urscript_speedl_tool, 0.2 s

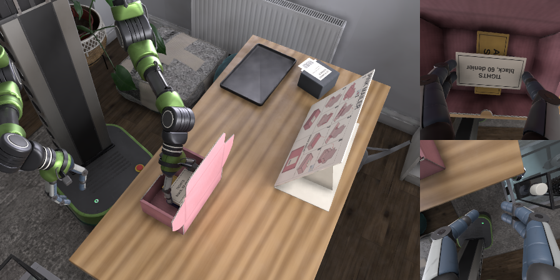R -364 961 519, 17 97 -16, -70 0 -72, 39, tips 0 -28 145, 12 27 147, -12 28 147. L -58 1036 595, 19 97 -11, -51 0 -86, 114, tips 0 66 146, 12 -65 147, -12 -65 147. Base. Camera 1900, 3 80 60, 100 -3 0

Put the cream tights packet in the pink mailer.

speedl(in_tool([0.000, 0.000, 0.000, 0.00, 0.00, 0.00]), a=5) # right
rq_move(176) # right
set_thumb([0.000, 0.000, 0.000]) # right
set_index([0.000, 0.000, 0.000]) # right
set_middle([0.000, 0.000, 0.000]) # right
speedl(in_tool([-0.005, 0.003, 0.011, 0.00, 0.00, 0.00]), a=5) # left
rq_move(55) # left
set_thumb([0.000, 0.000, 0.000]) # left
set_index([0.000, 0.000, 0.000]) # left
set_middle([0.000, 0.000, 0.000]) # left
set_base([0.000, 0.000, 0.00])
